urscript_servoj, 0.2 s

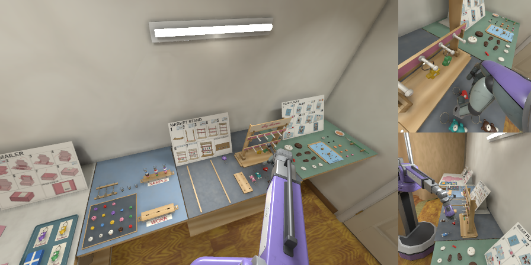R joints 26 78 94 2 -46 45, 674 -255 69, 26 38 -89, 48 -85 -23, 25, tips 16 18 106, 17 78 106, 7 36 86, -9 31 78, -18 32 70. Torso joints 689. Base. Camera 40 172 876, 75 2 -66, 2 -100 0
servoj([0.4457, 1.3563, 0.094, 0.0349, -0.7949, 0.7826])
rq_move(187)
set_thumb([0.016, 0.018, 0.106])
set_index([0.017, 0.078, 0.106])
set_middle([0.007, 0.036, 0.086])
set_ring([-0.009, 0.031, 0.078])
set_little([-0.018, 0.032, 0.070])
set_torso([0.689])
set_base([0.000, 0.000, 0.0000])

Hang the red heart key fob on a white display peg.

servoj([0.3900, 1.3668, 0.102, -0.2006, -0.8378, 0.6896])
rq_move(188)
set_thumb([0.017, 0.018, 0.106])
